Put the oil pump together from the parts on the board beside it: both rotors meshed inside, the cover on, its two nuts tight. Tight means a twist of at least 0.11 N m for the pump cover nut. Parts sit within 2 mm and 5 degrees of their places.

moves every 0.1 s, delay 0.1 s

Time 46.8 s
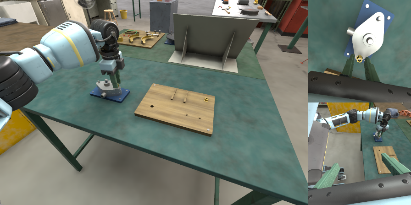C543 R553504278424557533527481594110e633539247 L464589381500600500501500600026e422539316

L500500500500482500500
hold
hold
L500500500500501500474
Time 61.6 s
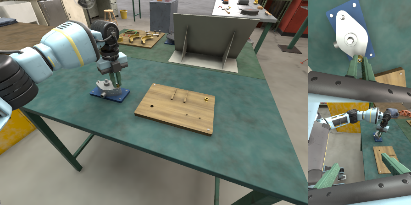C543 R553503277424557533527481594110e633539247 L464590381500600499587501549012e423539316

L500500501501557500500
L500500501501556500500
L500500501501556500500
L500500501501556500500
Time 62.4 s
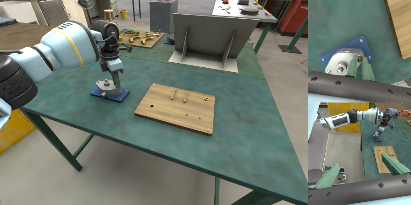C543 R553503277424557533527481594110e633539247 L464590381500600500530500405012e422539316

L500500501501556500500e499496500
L500500501501556500500
L500500501501556500500
L500500501501557500500
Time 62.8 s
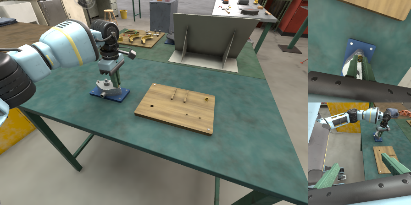C543 R553503277424557533527481594110e633538247 L464589381500600500449500414012e422538316

L500500501501556500500
L500500501501556500500
L500500501501556500500
L500500501501554500500
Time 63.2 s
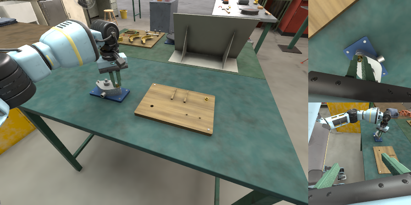C543 R553503277424557533527481594110e633538247 L464589381500600500402500480012e422538316

L500500501501545500500
L500501501501533500510
L500500501500518500508
L500500501500507500500
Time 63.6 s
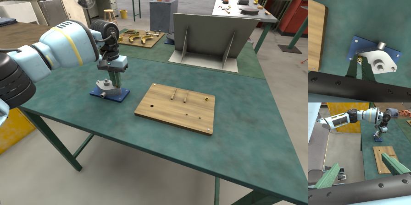C543 R553503277424557533526481594110e633538247 L464589381500600500404500528012e422538316

hold
hold
hold
hold
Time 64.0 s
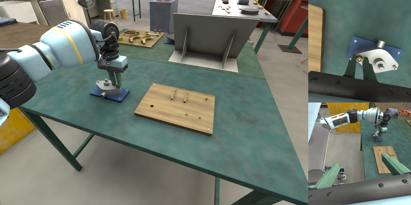C543 R553503277424557533527481594110e633538247 L464589381500600500405500532020e422538316

hold
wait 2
L500501500500476500500
L500501500500453500500
L500500499499444500500
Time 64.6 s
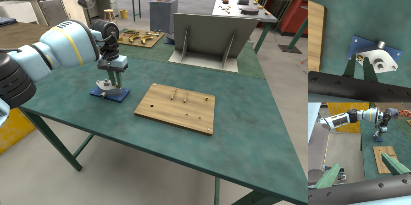C543 R553503277424557533527481594110e633538247 L464590381500600500402500518020e422538316

L500500499499444499500
L500500500500444499500
L500500501500444500500
L500500500499444500500e501496500
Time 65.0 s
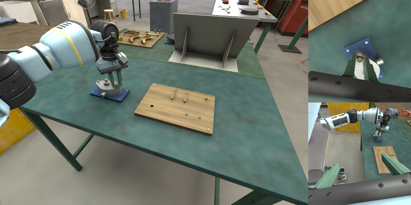C543 R553503277424557533527481594110e633538247 L464590381500600500420500440020e422538316

L500500500499444500500
L500499500500444500500
L500501500500444500500
L500500500500444500500
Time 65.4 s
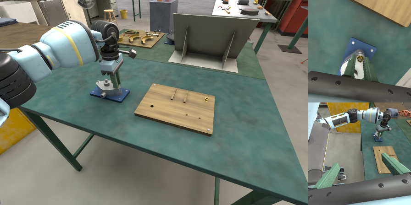C543 R553503277424557533527481594110e633539247 L464590381500600500491500400020e422538316

L500500500499444500500
L500500500499444499500
L500500500500444499500
L500500500500444500500
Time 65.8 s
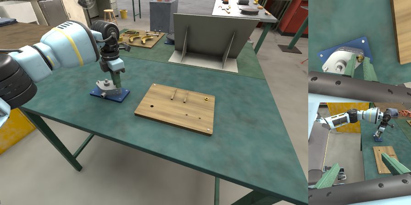C543 R553503278424557533527481594110e633539247 L464590381500600500575500434020e422538316

L500500500499444500500
L500500500499444500500
L500500500499444500500
L500500500500444500500
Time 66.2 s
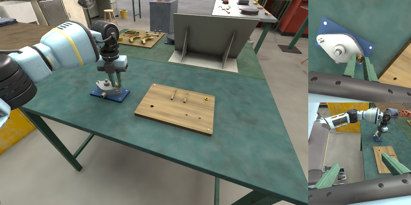C543 R553503277424557533527481594110e633539247 L464590381500600500599500512020e422539316

L500500500500443500500
L500500500499443500500
L500500500499444500500
L500500500500444500500
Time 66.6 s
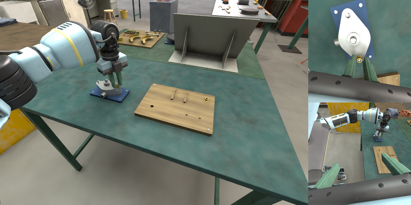C543 R553503277424557533527481594110e633539247 L464590381500600500566500575020e422539316

L500500500500446500500
L500500500499455499500
L500500500499467499500
L500500500500482500500
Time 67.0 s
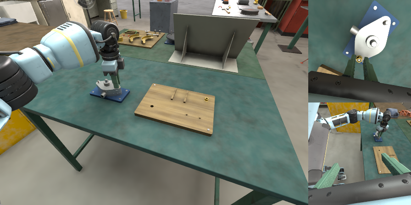C543 R553503277424557533527481594110e633539247 L464590381500600500489500599020e422540316

hold
hold
L500500500500500500480
hold
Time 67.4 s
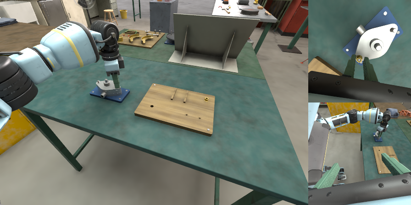C543 R553503277424557533527481594110e633539247 L464590381500600500479500598020e422540316

hold
hold
L500500501500504500500
L500500501500524500500
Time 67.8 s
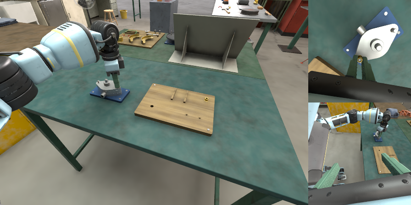C543 R553503277424557533527481594110e633539247 L464590381500600500479500598012e422540316

L500500501500544500500
L500500501501554500500
L500500501501557500500
L500500501501557500500
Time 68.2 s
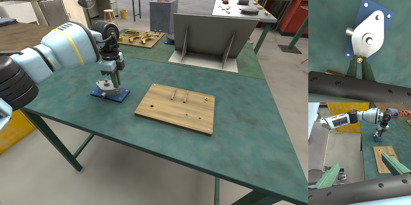C543 R553503277424557533527481594110e633539247 L464590381500600499542500591012e422540316

L500500501501557500500
L500500501502556500500
L500500501502557500500
L500500501501556500500e499496499
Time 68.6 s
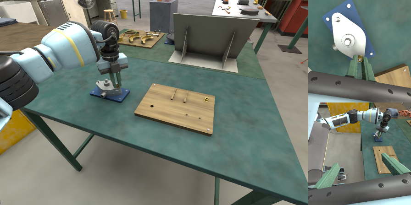C543 R553503277424557533527481594110e633539247 L464590381500600499592500540012e422539316

L500500501501556500500
L500500501501556500500
L500500501501556500500
L500500501501557500500
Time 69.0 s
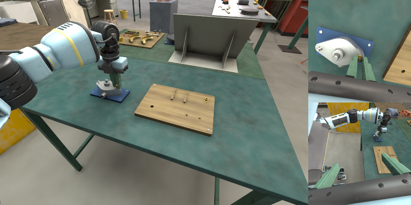C543 R553504278424556533527481594110e633539247 L464590381500600500586500449012e422539316

L500500501501556500500
L500500501501556500500
L500500501501556500500
L500500501501556500500
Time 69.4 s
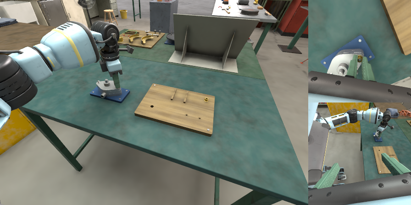C543 R553504278424557533527481594110e633539247 L464590381500600500530500405012e422539316

L500500501501557500500
L500500501501556500500
L500500501501556500500
L500500501501557500500
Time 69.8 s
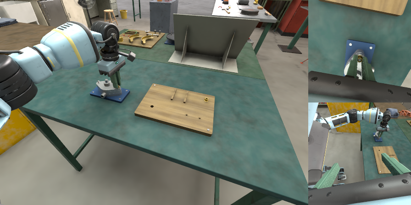C543 R553504278424557533527481594110e633539247 L464591381500600500441500419012e422539316

L500500501501557500500
L500500501501556500500
L500500500501554500500
L500500500501545500500
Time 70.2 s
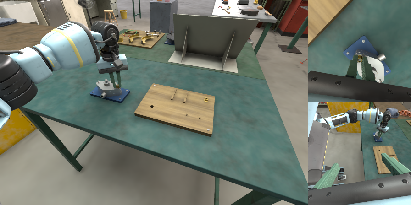C543 R553504278424557533527481594110e633539247 L464591381500600500402500481012e422539316

L500500500500533500510
L500500500500518500508
hold
hold
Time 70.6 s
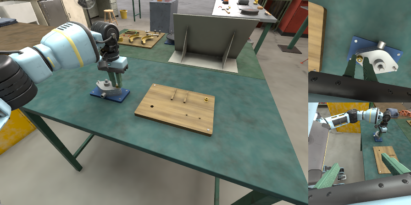C543 R553504278424557533527481594110e633539247 L464591381500600500405500530020e422539316

hold
hold
L500500500500477500500
L500500500500454500500
L500500500499444500500
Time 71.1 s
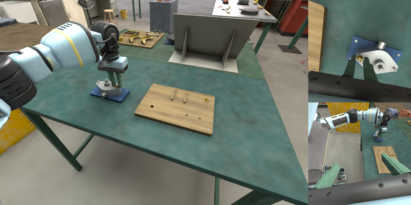C543 R553504278424557533527481594110e633539247 L464591381500600500402500518020e422539316

L500501500499444500500e501497500
L500501500499444500500
L500499500500444500500
L500500500500444500500
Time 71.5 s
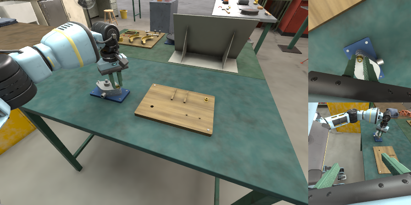C543 R553504278424557533527481594110e633539247 L464591381500600500420500440020e422538316

L500500500500444499500
L500500500499443499500
L500500500499444500500
L500500500499444500500
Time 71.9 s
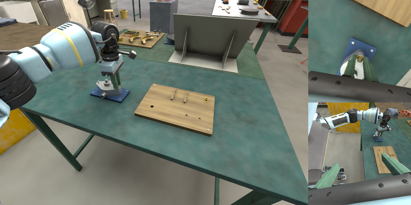C543 R553504278424557533527481594110e633539247 L464591381500600500491500400020e422539316

L500500500500444500500
L500500500500444500500
L500500500500444500500
L500500500499444500500
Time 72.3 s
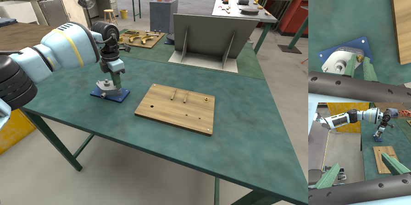C543 R553504278424557533527481594110e633539247 L464591381500600500568500427020e422539316

L500500500499444500500
L500500500500444500500
L500500500500444500500
L500500500499444499500
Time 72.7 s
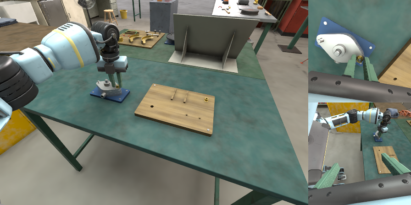C543 R553504278424557533527481594110e633539247 L464591381500600500600500501020e422540316

L500500500499443499500
L500500500499444500500
L500500500499444500500e500498500
L500500500500444500500
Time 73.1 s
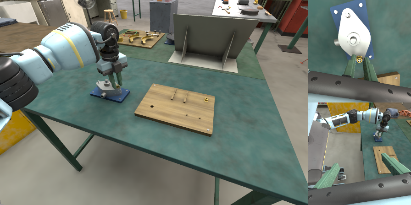C543 R553504278424557533527481594110e633539247 L464591381500600500558500582020e422540316

L500500500500445500500
L500500500499455500500
L500500500499467500500
L500500500500482500500
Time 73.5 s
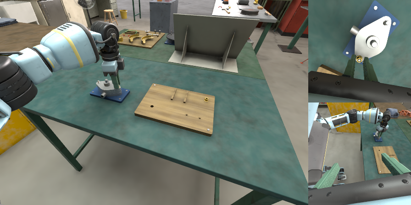C543 R553504278424557533527481594110e633539247 L464590381500600500495500600020e422540316

hold
hold
L500500500500500500480
hold
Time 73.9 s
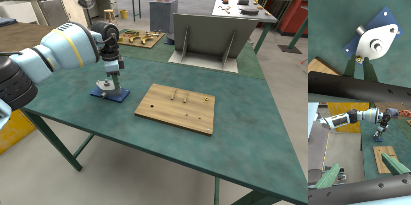C543 R553504278424557533527481594110e633539247 L464590381500600500479500598020e422540316

hold
hold
L500500501500504500500
L500500501500522500500
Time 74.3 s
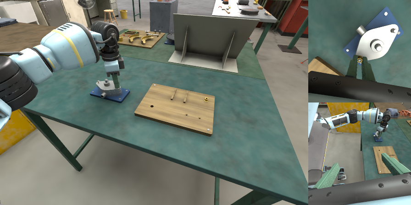C543 R553504278424557533527481594110e633539247 L464590381500600500479500598012e422540316

L500500501500542500500
L500500501501552500500
L500500501501554500500
L500500501501554500500
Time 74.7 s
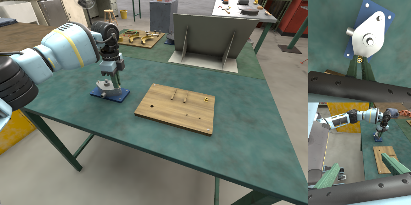C543 R553504278424557533527481594110e633539247 L464591381500600500529500596012e422540316

L500500501501553500500
L500500501501553500500
L500500501501553500500
L500500501501553500500
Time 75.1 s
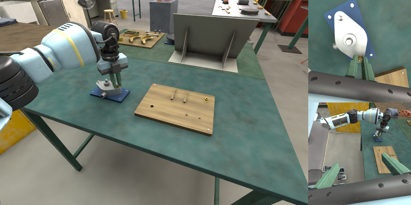C543 R553504278424557533527481594110e633539247 L464591381500600499593500537012e423540316

L500500501501553500500
L500500501501553500500
L500500501501553500500
L500500501501553500500
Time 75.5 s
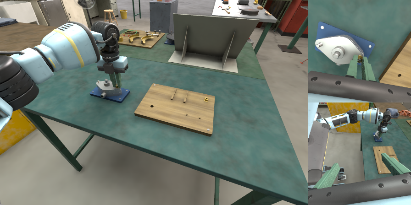C543 R553504278424557533527481594110e633539247 L464591381500600499595500470012e423539316

L500500501501554500500
L500500501501553499500
L500501501501553499500
L500501501501553500500
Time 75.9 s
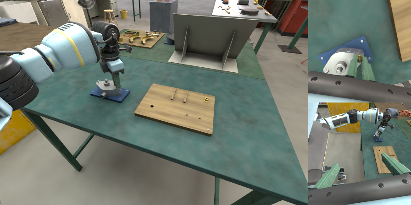C543 R553504278424557533527481594110e633539247 L464591381500600500545500411012e422539316

L500501501501553500500e499496500
L500501501501554500500
L500501501501553500500
L500501501501553500500
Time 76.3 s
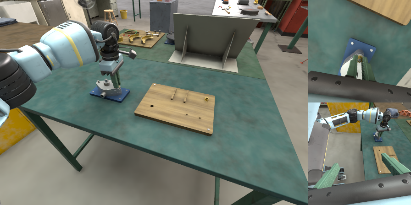C543 R553503277424557533527481594110e633538247 L464590381500600500459500409012e422538316

L500501501501553500500
L500501501501553500500
L500501501501551500500
L500501501501539500500
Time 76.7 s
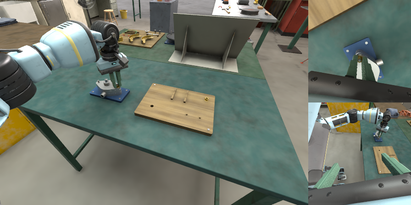C543 R553503277424557533526481594110e633538247 L464590381500600500407500464013e422538316

L500501500501526500500
L500501500500513500500
L500501500500505500500
hold
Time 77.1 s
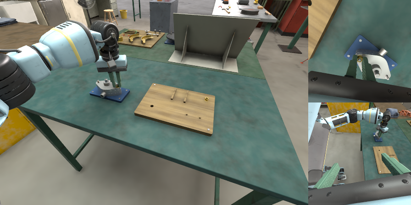C543 R553503277424557533526481594110e633538247 L464590381500600500400500495014e422538316

hold
L500501500500500500518
hold
L500500500
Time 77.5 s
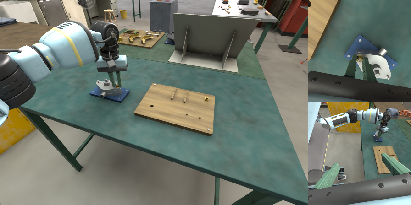C543 R553503277424557533527481594110e633538247 L464590381500600500400500496030e422538316

hold
hold
hold
L500499500499477500500
L500498500499454500500
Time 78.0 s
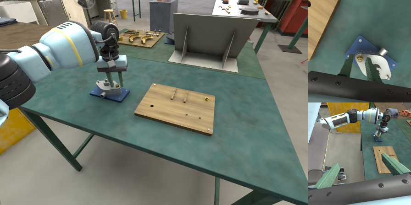C543 R553503277424557533527481594110e633538247 L464590381500600500400500493032e422538316

L500498500500445500500
L500498500500444500500
L500498500499444499500
L500498500499444499500
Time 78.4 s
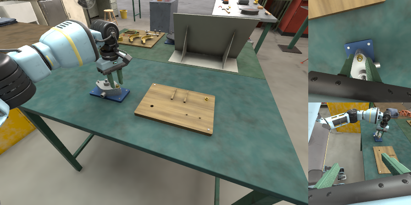C543 R553503277424557533527481594110e633538247 L464589381500600500445500416032e422538316

L500498500500444500500
L500496500500448500500
L500488500500467500500
L504480499500487499500
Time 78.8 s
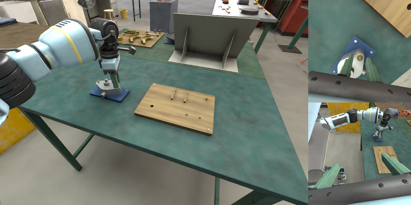C543 R553503277424557533527481594110e633538247 L464587381500600500512500401032e422537316

L522478497502495495500
L541481494505494490500e503492501
L552489493507491487500
L555495493507490486500
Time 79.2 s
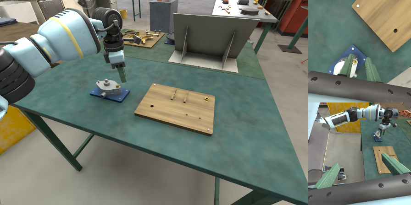C543 R553504278424557533527481594110e633539247 L476580380510599506520504402032e423535316

L557500492507490486500
L558498493507491486500
L556499493507491486500
L557499493507490485500
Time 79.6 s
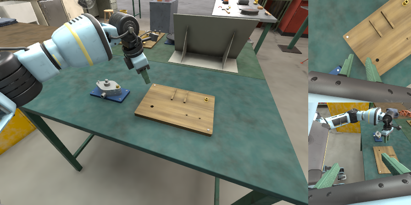C543 R553504278424557533527481594110e633539247 L500579376528594518536508407032e425538317

L556499493507490485500
L556499493508490485500
L556498493508490486500
L556498493507490486500
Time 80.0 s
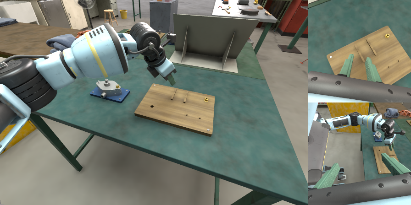C543 R553504278424557533527481594110e633539247 L528578372545582536553508415032e434543318

L556498494507490486500
L554499494508490486500
L553502494508490486500
L549507495507491487500
